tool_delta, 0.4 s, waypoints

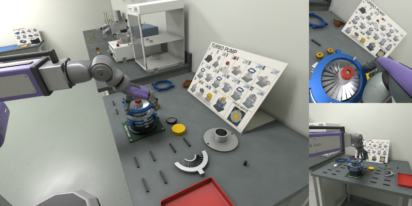R -95 385 566, -5 100 2, 95 4 32, 93, tips 14 -7 123, 22 107 118, 3 108 121, -12 102 119, -29 100 99. Base. Camera 516, -6 54 84, 99 11 0

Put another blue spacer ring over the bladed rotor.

R499501527500500500491t502544496i495466505m507484502 B500500500
